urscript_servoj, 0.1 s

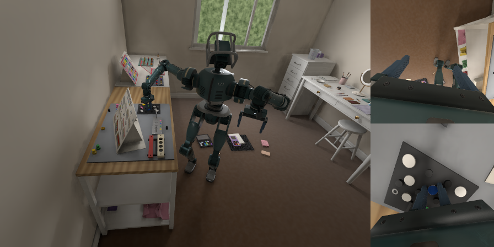R joints 84 122 -105 119 -91 69 -77, 192 -512 27, 3 11 -99, 95 -31 0, 25. L joints 109 52 -81 83 100 -115 34, 478 327 318, 0 0 -100, 0 -100 0, 110. Torso joints 331. Base. Camera 1379 285 906, -76 -28 -59, -40 92 7
servoj([1.4594, 2.1215, -1.8350, 2.0705, -1.5810, 1.2034, -1.3365]) # right
rq_move(196) # right
servoj([1.9044, 0.9118, -1.4144, 1.4504, 1.7383, -2.0088, 0.5925]) # left
rq_move(0) # left
set_torso([0.331])
set_base([0.000, 0.000, 0.0000])

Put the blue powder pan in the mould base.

servoj([1.4552, 2.1351, -1.7882, 2.0840, -1.5611, 1.2414, -1.3365]) # right
rq_move(203) # right
set_base([0.000, 0.000, -0.0001])
